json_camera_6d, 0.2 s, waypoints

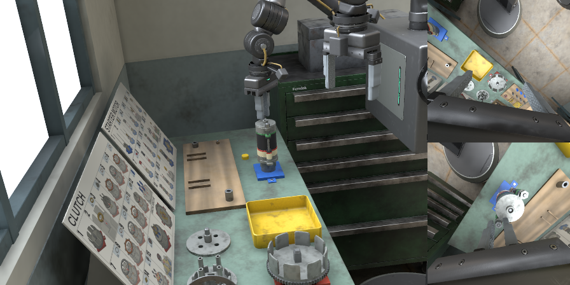R 147 -86 1495, 10 92 38, -59 37 -72, 19. L 286 -114 1051, 10 92 39, 52 28 -80, 110. Base. Camera 1490, -10 -92 -39
{"right": {"position": [0.147, -0.086, 1.495], "rotation": [0.803, 0.154, -0.576, -0.588, 0.366, -0.721], "gripper": 0.019}, "left": {"position": [0.286, -0.114, 1.051], "rotation": [0.845, -0.285, 0.451, 0.524, 0.282, -0.804], "gripper": 0.110}, "base": [0.000, 0.000, 0.000]}

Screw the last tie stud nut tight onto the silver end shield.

{"right": {"position": [0.146, -0.086, 1.495], "rotation": [0.837, 0.132, -0.531, -0.538, 0.375, -0.755], "gripper": 0.008}, "left": {"position": [0.285, -0.114, 1.051], "rotation": [0.847, -0.282, 0.451, 0.522, 0.280, -0.805], "gripper": 0.110}, "base": [0.000, 0.000, 0.000]}
